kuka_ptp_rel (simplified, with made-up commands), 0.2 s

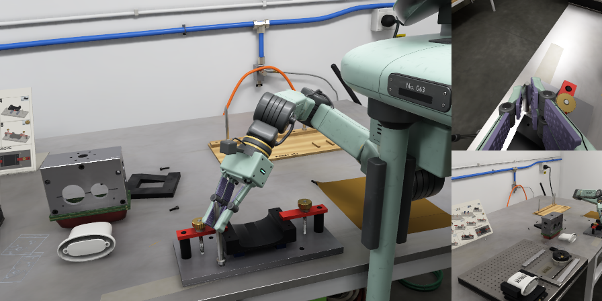R joints -5 100 -62 138 -85 61 32, 211 427 119, -34 62 -71, 87 49 0, 11. Torso joints 615. Base. Camera -461 563 516, 91 -22 -35, -25 -97 -6

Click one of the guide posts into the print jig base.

PTP_REL {A1 -0.01, A2 -0.34, A3 -1.11, A4 0.36, A5 -1.11, A6 -0.53, A7 0.20}
GRIP(0.0)
